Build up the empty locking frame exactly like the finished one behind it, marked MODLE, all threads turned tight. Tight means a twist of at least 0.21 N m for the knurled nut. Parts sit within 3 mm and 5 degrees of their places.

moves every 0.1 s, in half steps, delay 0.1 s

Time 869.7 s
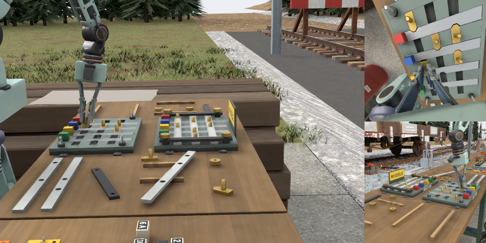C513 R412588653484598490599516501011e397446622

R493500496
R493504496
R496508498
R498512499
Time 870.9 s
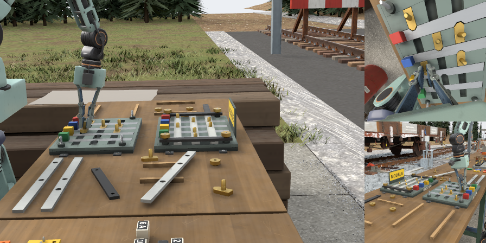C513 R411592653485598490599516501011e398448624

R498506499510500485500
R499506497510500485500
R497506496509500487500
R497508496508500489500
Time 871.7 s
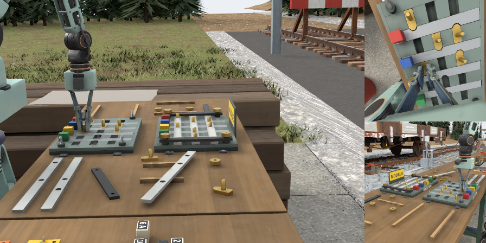C513 R410595652499600501600501502011e392444624

hold
R500500500500500500512
hold
hold
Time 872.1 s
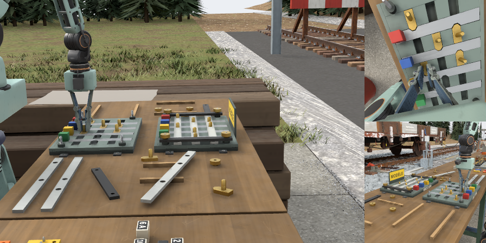C513 R410595652499600501600501502017e392444624

R500500500
R500498500
R500482500
R501462498500502500511
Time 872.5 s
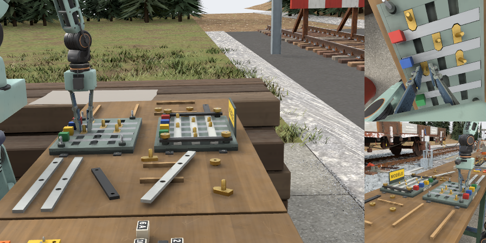C513 R410594652499600501600501502023e392444624

R515452481500508500500
R536452463500516500500
R562466436500532500500
R578482415499548502500
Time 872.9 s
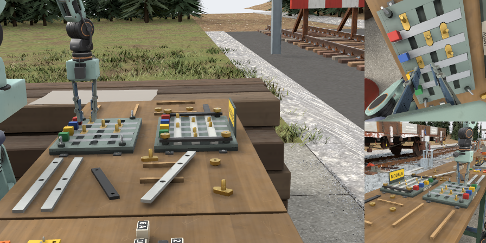C513 R416584646500600501600500493034e389438616

R586496408500558500500
R591500403498568499500e534502475
R589500403498574499500e535506482
R589500403498576499500e537510481
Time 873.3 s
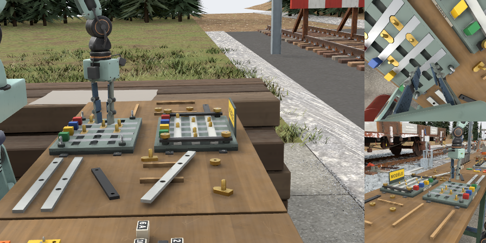C513 R434583626500600501586501449034e396437607

R591500403498576499500e540514481
R590500405498574499500e543518483
R587500406498566499500e545520484
R584502407498560499500e547526484
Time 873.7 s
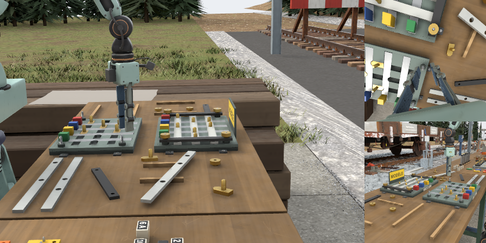C513 R454583606499600501545501411034e405440602

R576508418499546497500
R560516435499532497500
R538522459498518499500
R520524479498510499500
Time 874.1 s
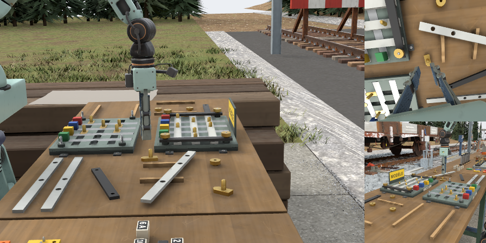C513 R469586590500600501516501401034e415446598

R508516493
hold
hold
hold
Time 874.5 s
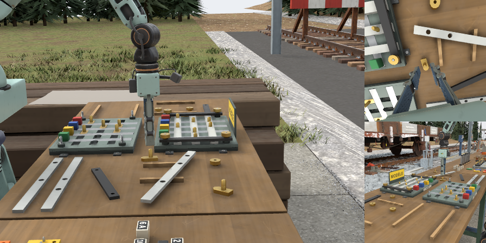C513 R470589588500600500513500401034e419449598

hold
R500514500
R500528500
R502538501
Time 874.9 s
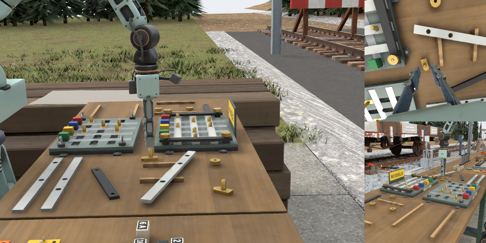C513 R470591588500600500513500401034e420449598

R501538503500498500500
R500528500
R500518500
hold
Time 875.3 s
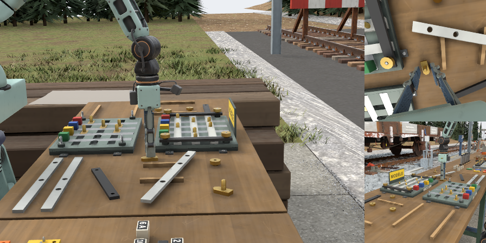C513 R471597588500600500514500401034e424453598

R500502500
hold
R500500500500500500466
hold
hold
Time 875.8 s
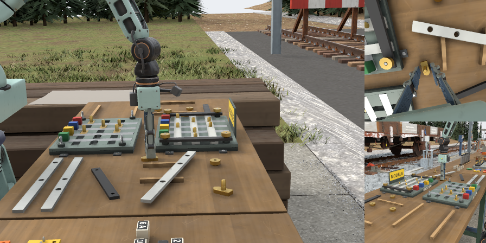C513 R471598589500600500514500401032e425454598

hold
hold
hold
hold
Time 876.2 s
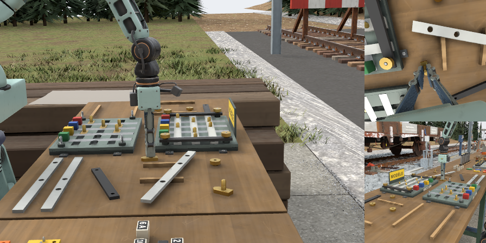C513 R471598589500600500514500401011e425454598

hold
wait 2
R500482500
R499460502500502500500
R494440506500504500500
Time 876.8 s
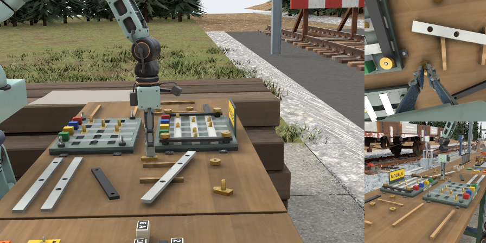C513 R471597589500600500514500401011e424453598

R484430517499510502500
R463442539496530503500
R441462563494554503500
R427482576493572505500
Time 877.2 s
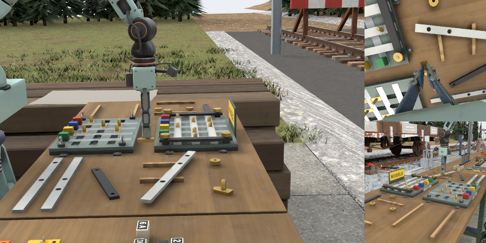C513 R467584593499600500502500400011e413445601

R426494578494584506500e444498574
R431500574496590507500e451504565
R432500572497592510500e455506553
R432500572500590509500e458504541
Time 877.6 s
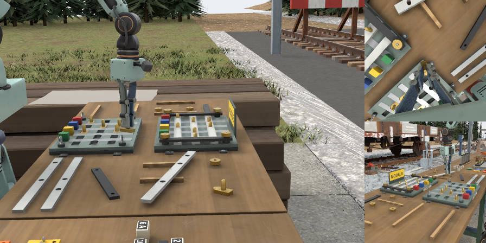C513 R451582608493600497447494416011e401443616

R432500572501588510500e461500531
R428502575504586509500e459498526
R431506574504578509500e460496519
R437518566503560506500
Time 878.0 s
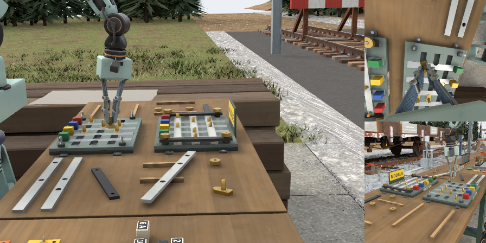C513 R436582624486599504407488466011e391444623

R455526546503536504500
R476528523502518501500
R493526508502506501500
R500516500
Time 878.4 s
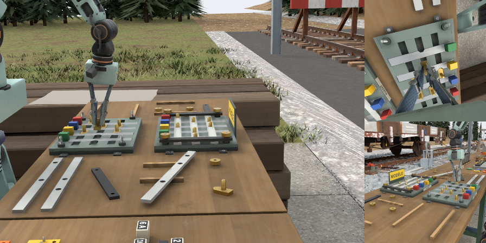C513 R425587635485598509401485497011e387445627

hold
R500498500
hold
hold
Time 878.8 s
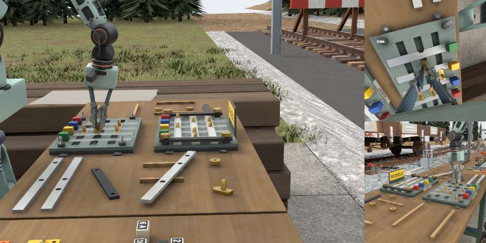C513 R425589635484598510401485497011e389446628

R497500496
R495500493501500503500
R496504495
R498510499
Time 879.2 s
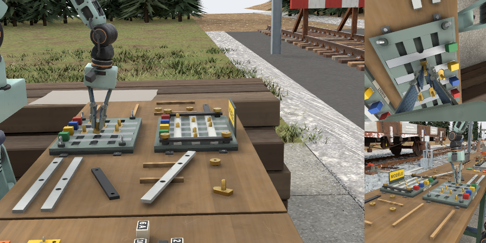C513 R425589634484598510401484497011e389446627

R500512500
R500510500
R500508500
R500508500
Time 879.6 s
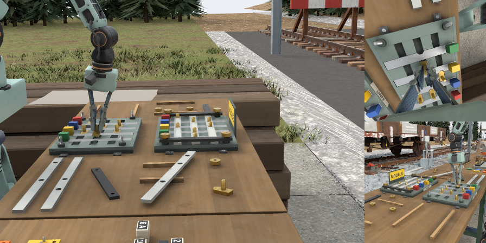C513 R424591634483598511401484497011e391447628

R501506498
R504504497
R505502496499500497500
R501504498495500493500
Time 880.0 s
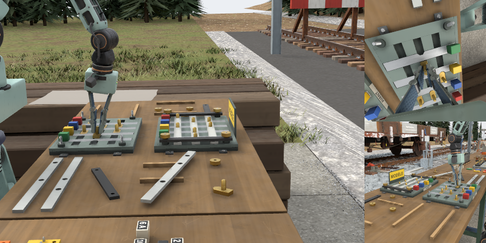C513 R425592634483598511401484497011e392448629

R497506501491500486500
R496508503490500485500
R496508503491500486500
R495508504491500486500
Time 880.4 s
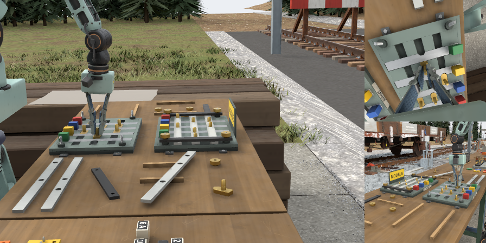C513 R424594634492599505400492498011e387448631

R495504504492500489500
R498502504
hold
hold
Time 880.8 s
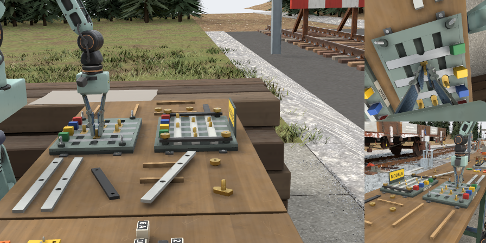C513 R423595634499600500400499498011e381448634

hold
R498500499501500498512
hold
R500500500500500500500
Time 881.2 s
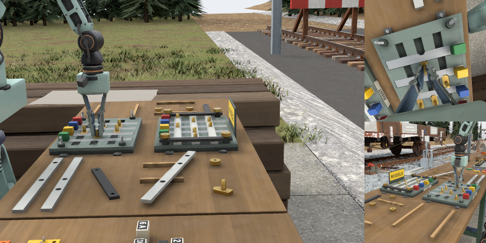C513 R424595634499600501400499498011e382448634

hold
R500492500
R500476500
R504460493500500500511
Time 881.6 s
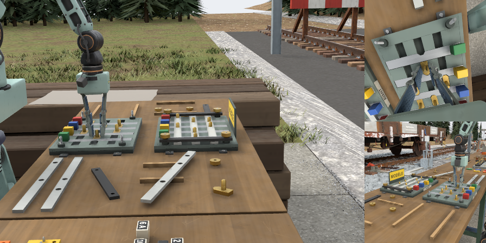C513 R424595634499600501400499498023e381448633

R516452479500498500500
R534458457500494500500
R558472431499488502500
R573488412499484502500e559500475
